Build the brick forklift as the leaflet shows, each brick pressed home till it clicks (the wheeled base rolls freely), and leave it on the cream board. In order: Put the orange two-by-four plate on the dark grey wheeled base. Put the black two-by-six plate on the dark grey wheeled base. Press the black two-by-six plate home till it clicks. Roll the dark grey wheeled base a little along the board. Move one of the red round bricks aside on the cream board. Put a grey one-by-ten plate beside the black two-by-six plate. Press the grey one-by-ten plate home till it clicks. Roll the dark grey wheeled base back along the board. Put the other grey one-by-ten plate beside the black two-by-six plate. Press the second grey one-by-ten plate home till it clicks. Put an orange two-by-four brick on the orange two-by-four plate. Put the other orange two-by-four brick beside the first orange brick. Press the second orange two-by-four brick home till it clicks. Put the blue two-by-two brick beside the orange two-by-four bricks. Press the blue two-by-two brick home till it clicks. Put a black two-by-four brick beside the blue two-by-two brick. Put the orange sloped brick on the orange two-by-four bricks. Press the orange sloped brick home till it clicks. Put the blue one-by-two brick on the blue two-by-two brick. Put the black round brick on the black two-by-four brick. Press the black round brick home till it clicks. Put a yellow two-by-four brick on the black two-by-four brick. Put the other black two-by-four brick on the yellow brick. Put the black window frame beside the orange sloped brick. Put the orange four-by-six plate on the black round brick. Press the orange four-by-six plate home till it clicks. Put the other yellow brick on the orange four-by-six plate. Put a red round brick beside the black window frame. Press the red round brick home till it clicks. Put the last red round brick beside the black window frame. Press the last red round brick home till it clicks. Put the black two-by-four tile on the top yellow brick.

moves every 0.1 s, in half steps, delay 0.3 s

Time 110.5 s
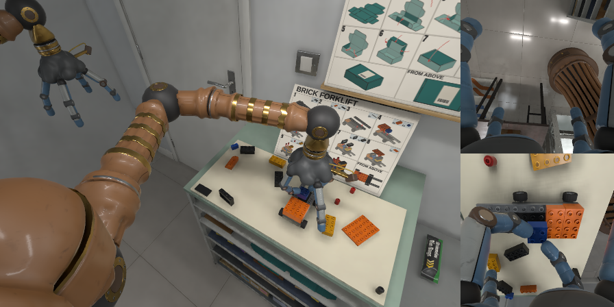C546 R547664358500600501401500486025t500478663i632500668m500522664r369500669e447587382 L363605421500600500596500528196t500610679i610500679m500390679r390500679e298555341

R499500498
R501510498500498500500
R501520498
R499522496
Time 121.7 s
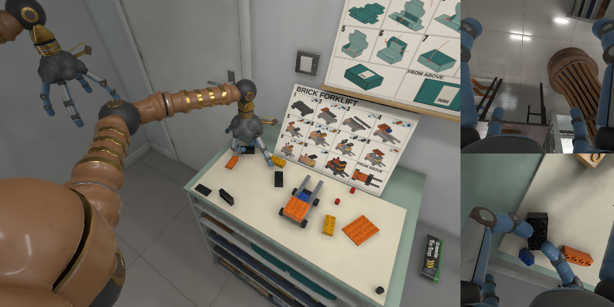C546 R504681430500600501422500437025t500478663i638500664m500522664r361500664e414595379 L364606421500600500596500528196t500610679i610500679m500390679r390500679e298555341

R499486498
R499472496i497500502r501500500
R505452489r501500500
R513436479500504500500r502500501
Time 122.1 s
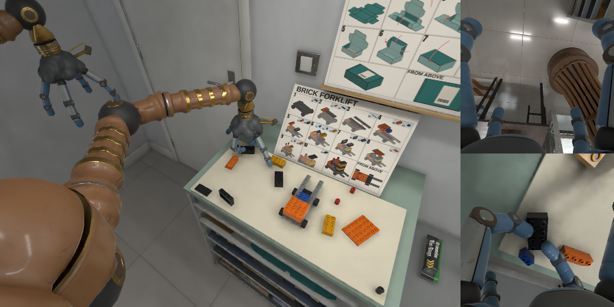C546 R504679430500600501422500437025t500478663i633500667m500522664r366500667e414595379 L364606421500600500596500528196t500610679i610500679m500390679r390500679e298555341

R533434451500512500500
R554444424500518500500
R569458406498522499500
R575474399498524501500e545500509
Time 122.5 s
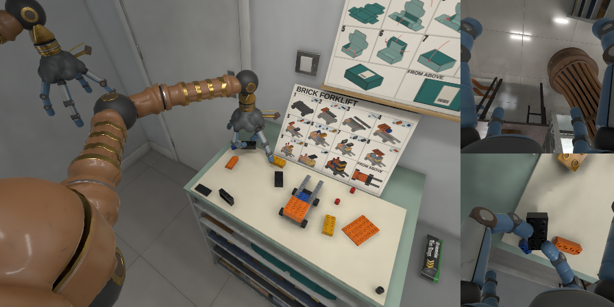C546 R508668424500600501420500441025t500478663i632500668m500522664r367500668e414588379 L363606421500600500596500528196t500610679i610500679m500390679r390500679e298555341

R576486397499524502500
R577494395500524500500
R575498395498524499500
R575496395498524499500
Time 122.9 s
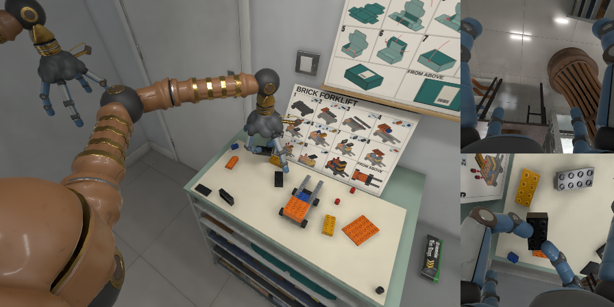C546 R524662403499600501410500456025t500478663i632500668m500522664r368500668e423585381 L364605421500600500596500528196t500610679i610500679m500390679r390500679e298555341

R574496397498524499500
R570498402500524500500
R560500417500520500500
R546500434499514498500
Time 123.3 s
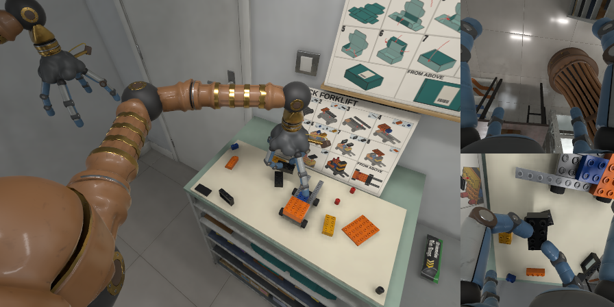C546 R541662380499600501404500473025t500478663i632500668m500522664r368500668e438585382 L364606421500600500596500528196t500610679i610500679m500390679r390500679e298555341

R527502458499508498500
R511506478498504499500
R503504490500502500500
hold
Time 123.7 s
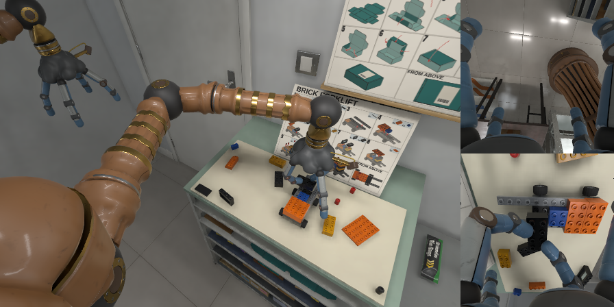C546 R551663366500600501401500484025t500478663i632500668m500522664r368500668e449585382 L364605421500600500596500528196t500610679i610500679m500390679r390500679e298555341

hold
hold
R501510498498500499500
R501522498498500501500
R499524498
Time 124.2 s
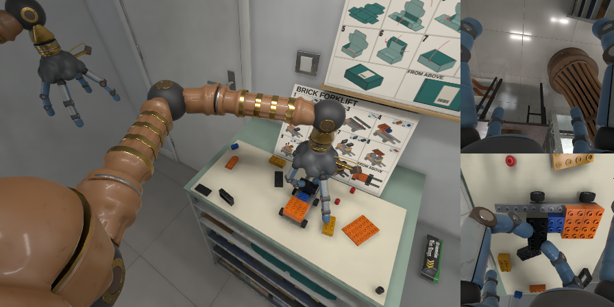C546 R552664365499600501401500485025t500478663i632500668m500522664r368500668e451585382 L364606421500600500596500528196t500610679i610500679m500390679r390500679e298555341

R497518495
R497512495
R497506495
hold
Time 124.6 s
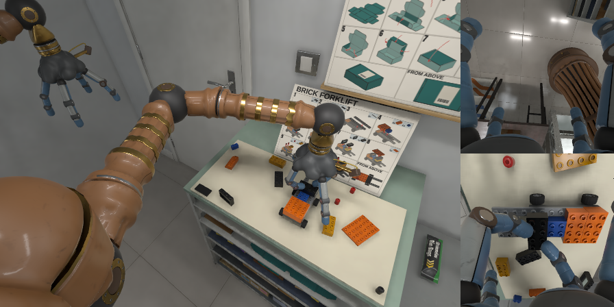C546 R552668365499600500401499485025t500478663i632500668m500522664r368500668e451588382 L364606421500600500596500528196t500610679i610500679m500390679r390500679e298555341

R499498498
hold
hold
hold
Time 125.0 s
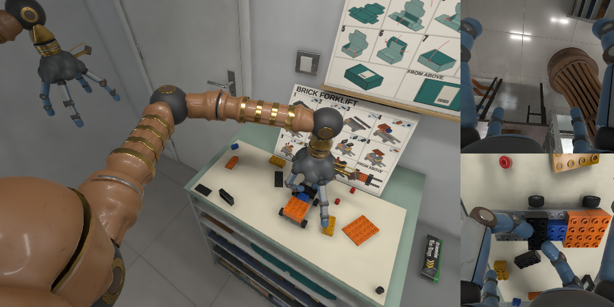C546 R552670365499600500401499485025t500478663i632500668m500522664r368500668e451589382 L364606421500600500596500528196t500610679i610500679m500390679r390500679e298555341

R499498498499500502500
hold
R499498498499500502500
hold
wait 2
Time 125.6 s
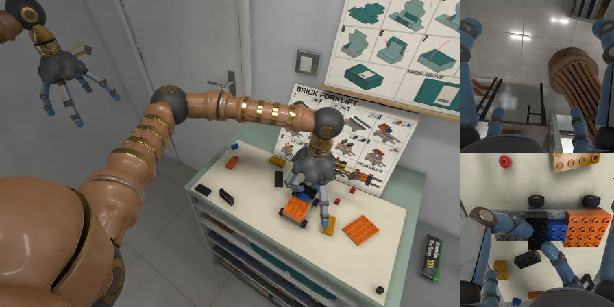C546 R552670365497600499401497485025t500478663i632500668m500522664r368500668e452589381 L364606421500600500596500528196t500610679i610500679m500390679r390500679e298555341

R499500496t500503499m500494496
R499502496
R499504498e498516499
R499506498
R499510498
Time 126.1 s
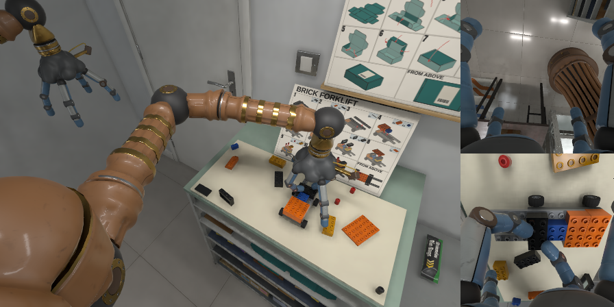C546 R552671364497600499401497485025t500478664i632500668m500522664r368500668e452589381 L364606421500600500596500528196t500610679i610500679m500390679r390500679e298555341

R499516498
R497520497
R497522497
R499524498t500504498m500495499
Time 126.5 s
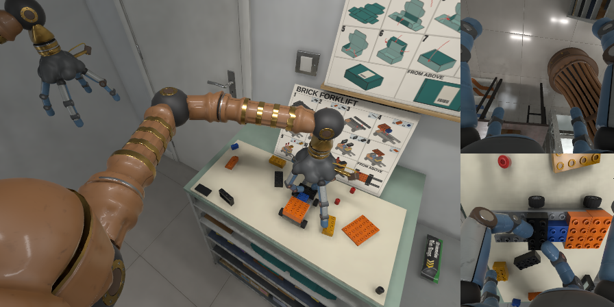C546 R552671365498600500401498485025t500478663i632500668m500523663r368500668e452591381 L363605421500600500596500528196t500610679i610500679m500390679r390500679e298555341

R499528496
R497530497
R497530497
hold
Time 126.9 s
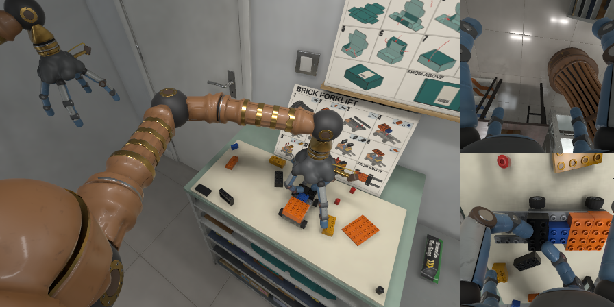C546 R552672365498600500401498485026t500478661i632500668m500524662r368500668e452592381 L363605420500600500596500528196t500610679i610500679m500390679r390500679e298555341

hold
hold
R499514498t500501500m500497500
R499500498t500500501m500499500
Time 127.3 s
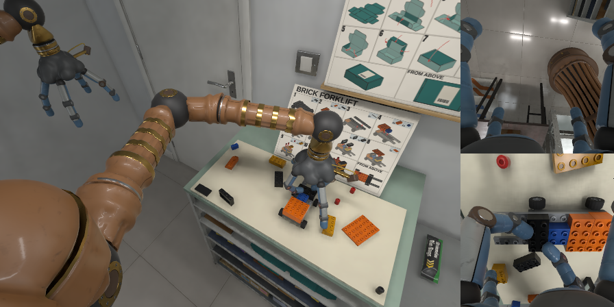C546 R552673364498600500401498485026t500478661i632500668m500524661r368500668e452592381 L363605420500600500596500528196t500610679i610500679m500390679r390500679e299555341

R499494498t500499500m500501500
R497492495
R495490494
Rt500497500i505500496m500501500r495500496
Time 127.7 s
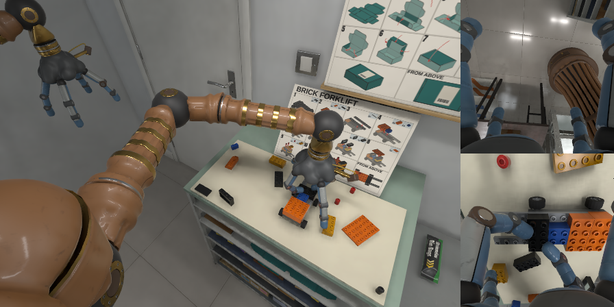C546 R552672365497600499401497485026t500478661i632500668m501524661r368500668e452591381 L364606421500600500596500528196t500610679i610500679m500390679r390500679e299555341

Rt500497501i509500494m500501501r491500494
R501498498t500497501i511500492m500502501r490500492
Rt500498501i508500494r492500494
Rt500499501i504500496r496500496
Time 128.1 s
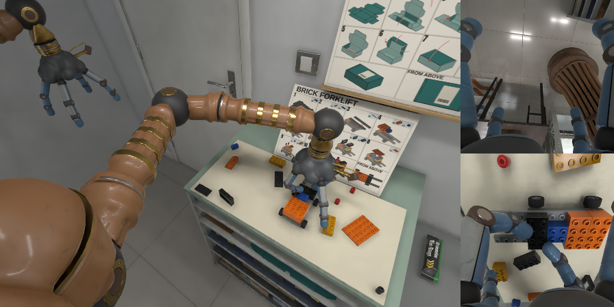C546 R552671364497600499401497485029t500476661i634500667m501525661r366500666e452590381 L363605421500600500596500528196t500610679i610500679m500390679r390500679e298555341

R499496498t500499501i503500497
R497488497i503500497r496500496
R497476497r497500497
R499454498r497500497
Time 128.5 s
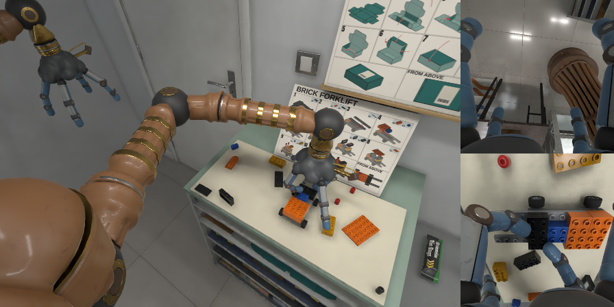C546 R552671365497600499401497485034t500473663i642500661m501526662r358500661e452590381 L364605421500600500596500528196t500610679i610500679m500390679r390500679e298555341

R498434499500502500500t500497500i505500496m499503501
R488418505500510500500t500492502m499509503r497500497
R475408514500522500500t500489507i502500498m500514510r497500497
R457416527500540500500t500487513m500514513r494500494
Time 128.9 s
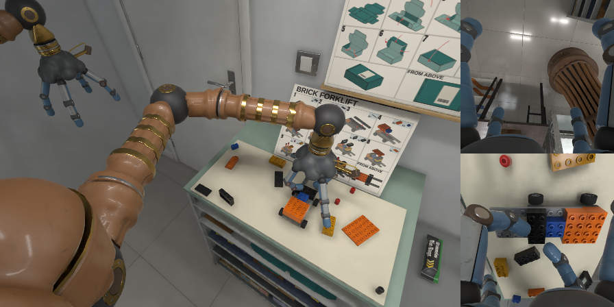C546 R552664365498600499401498486034t500473663i643500660m500527662r360500662e451585382 L364606421500600500596500528196t500610679i610500679m500390679r390500679e298555341

R443432538500554500500r493500494
R437454544500560500500m500504505e435492500
R435472545499562502500t500497503r496500497
R435488544499562502500t500500499r497500497
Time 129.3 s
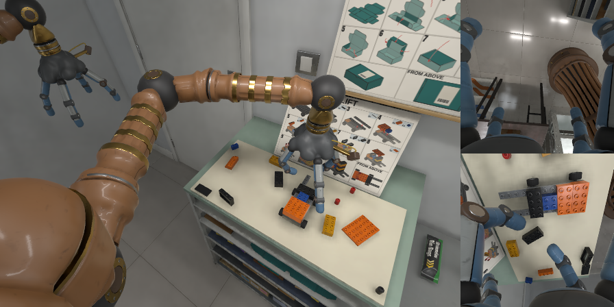C546 R545646369498600500400498509063t500459673i646500658m500542674r361500663e441575382 L364605421500600500596500528196t500610679i610500679m500390679r390500679e298555341

R435494544500562500500t500499500
R435498544500564500500
R435498545499564502500
R435498545499562502500
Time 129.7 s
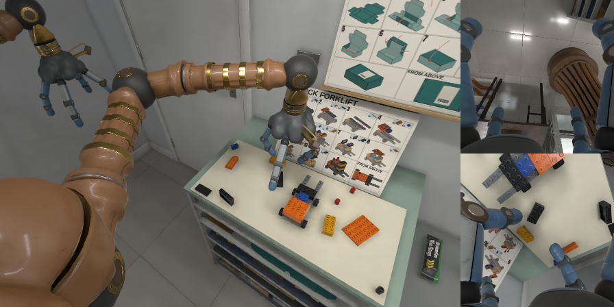C546 R529641381499600501420499560068t500457676i646500658m500544677r355500658e426576381 L364606421500600500596500528196t500610679i610500679m500390679r390500679e298555341

R435498544500562500500
R435500544500562500500
R435504544500562500500e450518485
R435514544500562500500e450524485
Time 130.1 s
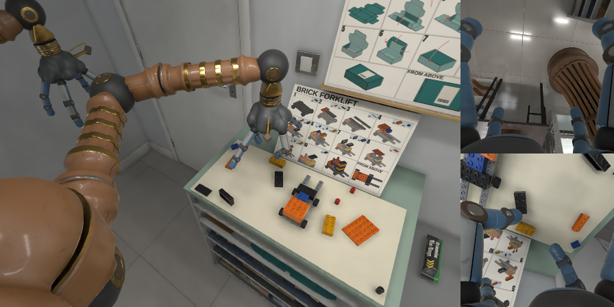C546 R517641391500600501452499588069t500456677i646500658m500544677r354500657e412577379 L364606421500600500596500528196t500610679i610500679m500390679r390500679e298555341

R435524544500562500500e453528484
R435540544501564502500
R436562542501562502500
R445576538500552500500
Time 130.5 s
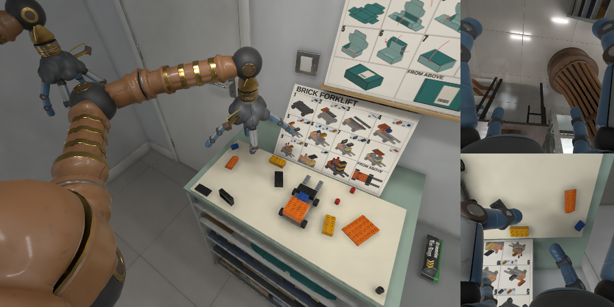C546 R502643401501600500499500600069t500456677i646500658m500544677r354500657e400581375 L364605421500600500596500528196t500610679i610500679m500390679r390500679e298554341

R456588529500540500500
R472582517502526501500
R486568506502512501500
R494546500502504501500
